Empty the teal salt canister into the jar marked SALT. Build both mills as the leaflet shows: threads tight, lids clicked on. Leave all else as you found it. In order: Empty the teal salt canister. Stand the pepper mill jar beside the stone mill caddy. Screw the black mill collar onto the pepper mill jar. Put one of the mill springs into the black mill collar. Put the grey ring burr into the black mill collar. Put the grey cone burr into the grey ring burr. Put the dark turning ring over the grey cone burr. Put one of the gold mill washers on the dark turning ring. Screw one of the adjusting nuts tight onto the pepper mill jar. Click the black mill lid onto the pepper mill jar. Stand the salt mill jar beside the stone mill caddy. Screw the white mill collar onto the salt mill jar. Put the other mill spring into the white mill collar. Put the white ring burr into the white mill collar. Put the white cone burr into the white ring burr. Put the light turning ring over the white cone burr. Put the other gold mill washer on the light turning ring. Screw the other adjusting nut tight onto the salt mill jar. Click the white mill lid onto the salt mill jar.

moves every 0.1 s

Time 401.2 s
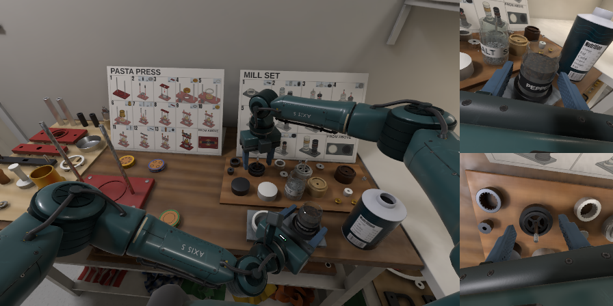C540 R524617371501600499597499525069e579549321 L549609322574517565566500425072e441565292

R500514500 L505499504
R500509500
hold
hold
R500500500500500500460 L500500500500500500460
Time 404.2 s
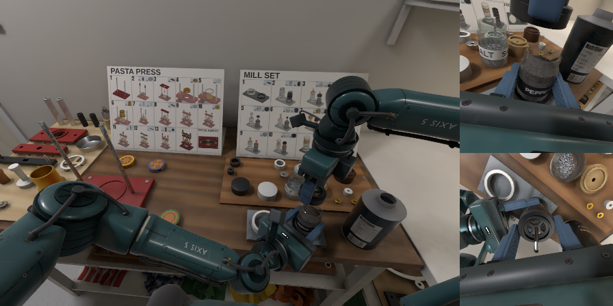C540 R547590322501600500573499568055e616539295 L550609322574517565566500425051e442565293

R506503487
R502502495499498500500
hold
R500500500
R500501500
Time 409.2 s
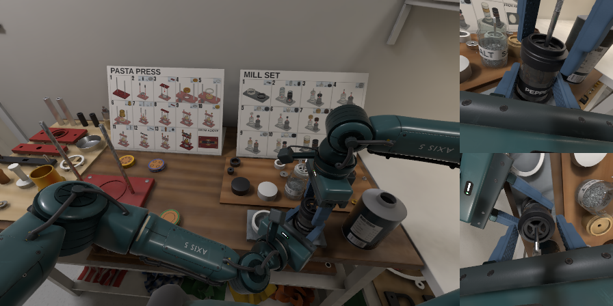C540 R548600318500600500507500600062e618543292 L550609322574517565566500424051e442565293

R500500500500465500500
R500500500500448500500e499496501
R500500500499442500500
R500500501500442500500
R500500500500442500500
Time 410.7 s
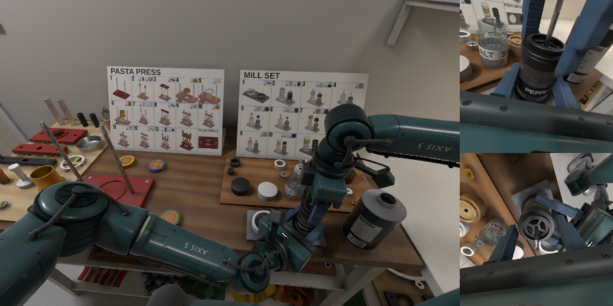C540 R548600319501600499485499401062e618543292 L550609322574517565566500425051e443566293

R500500500500442501500
R500500500500442500500
R500500500500441500500
R500500500500441500500
R500500500499450500500
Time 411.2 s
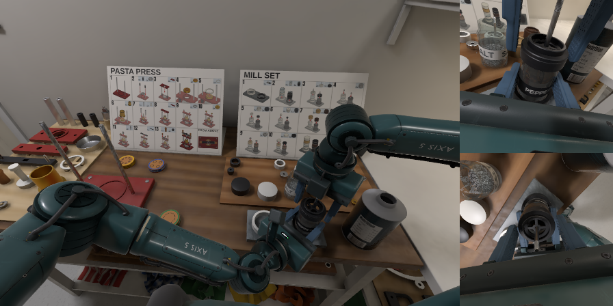C540 R548600319500600500571499430062e618542292 L550609322574517565566500425051e443565293

R500500500500465500500
R500500500500480500460
R501500500500492500460
R500500500500498500460
R500500500500500500490
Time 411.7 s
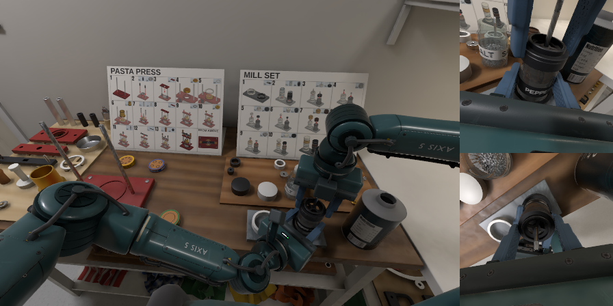C540 R548600319501600499591499459055e618542292 L550609322574517565566500425051e443565293

R500500500500512500490
R500500500500534500490e501497500
R500500500500550500500
R500500500500556500500
R500500500500556500500
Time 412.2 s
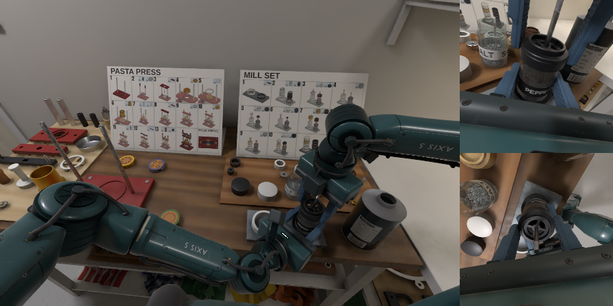C540 R548600319501600499542499409055e618542292 L550609322575517564565500424051e442565293

R500500500500556500500
R500500500500557500500
R500500500500557500500e499497501
R500500500500556500500
R500500500500556499500
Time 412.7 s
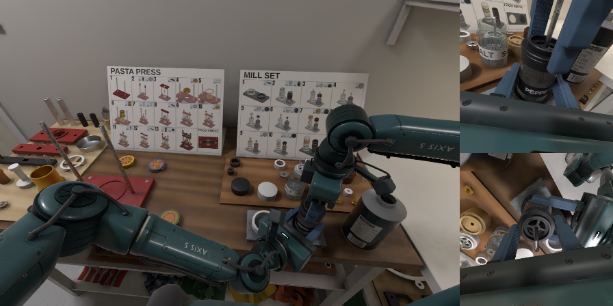C540 R548600319500600499446499416055e618542292 L550609322574517564565500424051e442565293

R500500500500557499500
R500500500500557500500
R500500500501556500500
R500500500501556499500
R500500500500557499500e499498502 L500500500500500500500
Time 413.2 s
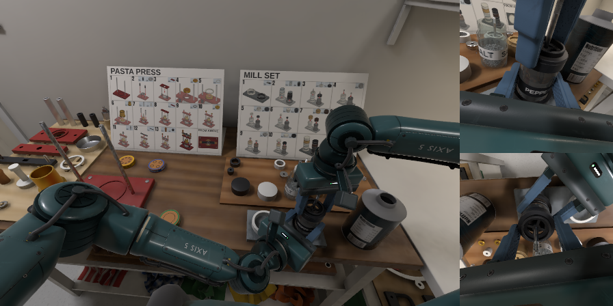C540 R548600318500600499400501502055e618543292 L550609322575517564565500424051e442566292

R500500500500557500500
R500500500500556500500
R500500500500556499500
R500500500500550499500
R500500500500538500500
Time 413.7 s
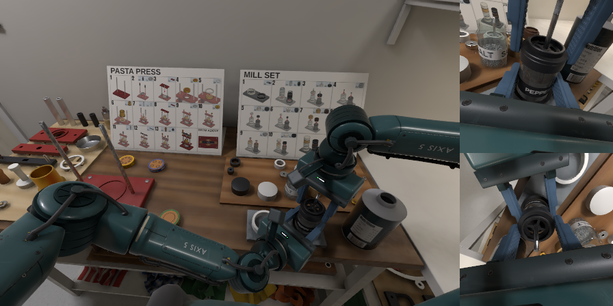C540 R548600318500600499442501581055e618543292 L550609322575517564565499424051e442565293

R500500500500529500500
R500500500500526500500
R499500501500521500500
hold
R500500501500505500500
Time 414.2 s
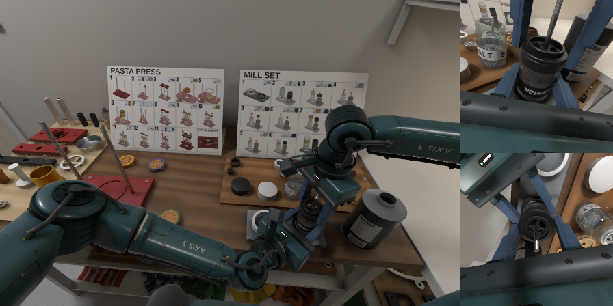C540 R548600318500600499468501595055e618543292 L550609322576517563564500423051e442565293

hold
hold
R500500500500503500510
R500500500500503500509
R500500500
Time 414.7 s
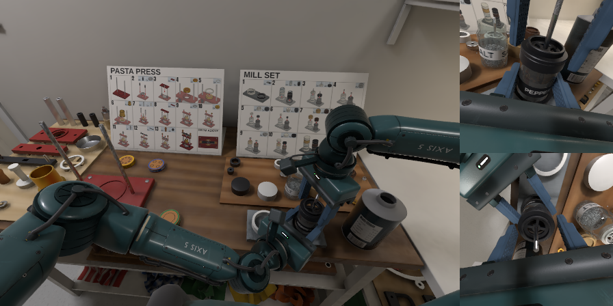C540 R548600319500600499470501595064e618543292 L550609322575517564565500424051e442565293

hold
hold
hold
R500486500e500492501
R500471500
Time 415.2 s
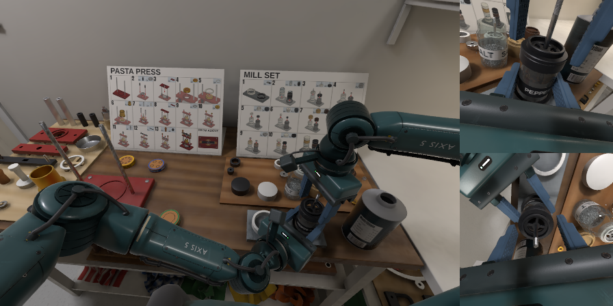C540 R549599320500600499471501596064e619544293 L551611323574517565566500424051e443568293

R500459500
R500457500500498500500
R501465506500489500500
R503478512500477500461
R505490520500462500500
